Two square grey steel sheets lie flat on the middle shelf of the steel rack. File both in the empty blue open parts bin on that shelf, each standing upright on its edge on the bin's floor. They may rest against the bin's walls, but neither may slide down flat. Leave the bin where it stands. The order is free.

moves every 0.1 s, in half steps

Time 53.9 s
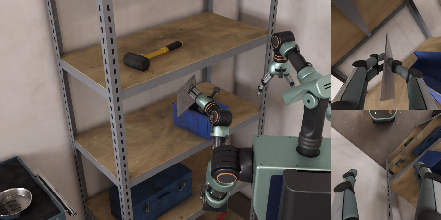C531 R616725646500600499401500512126t500425646i512574647m488574647e639689573 L527728657461495592563571531000t500510645i512494647m488498643e538789551

L456546429490502540500
L462546431486502538500
L468546434484500537500
L473548437484500537500
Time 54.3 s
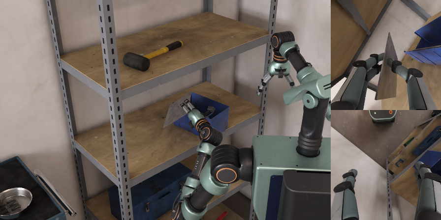C531 R615725646500600499401500512126t500425646i512574647m488574647e639689573 L518739643464494593541588522000t500510645i512493647m488497643e510788531

L477552437483500539500t500475486i500524486
L481554439482500538500
L484560441482502538500
L485564447484502535500
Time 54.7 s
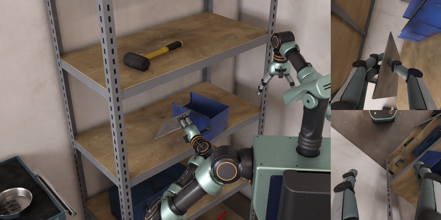C531 R616725646500600499401500512126t500425646i512574647m488574647e639690573 L514751631467497594517598509000t500510645i512493647m488497644e488774515

L488568453485502528500
L493568465489500522500
L496560479494500513500
L499558490t500476486i500525485
